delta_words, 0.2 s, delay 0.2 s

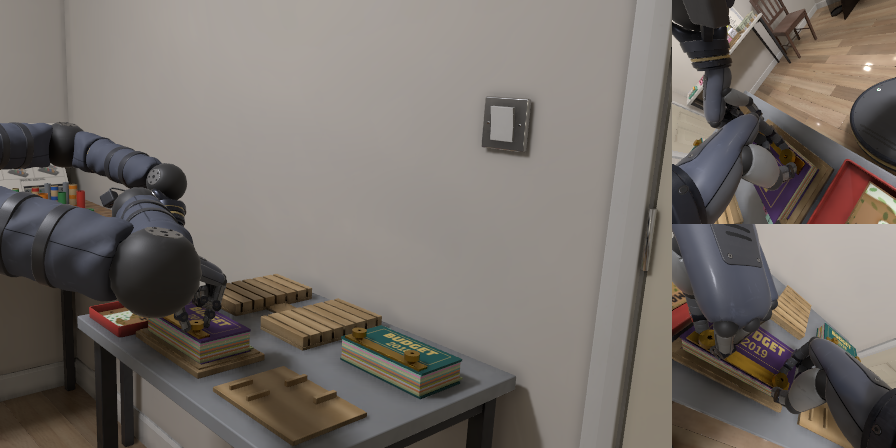R -211 406 1080, -1 100 0, 77 0 64, 10, tips 15 29 124, 16 64 125, 7 44 64, -10 42 57, -22 41 52. L -290 406 1171, 0 100 0, -27 0 96, 10, tips 15 -30 124, 15 -64 125, 7 -45 63, -10 -43 56, -22 -42 51. Base. Camera 482, 1 21 98, 100 -4 0

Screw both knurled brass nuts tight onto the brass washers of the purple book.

R right 0 cw 27 close 10t502511497i502488497m500499503r500499502l501499503 L left 1 cw 27 close 10t500498500i500503499m500501504r500502503l501501503 B500500500
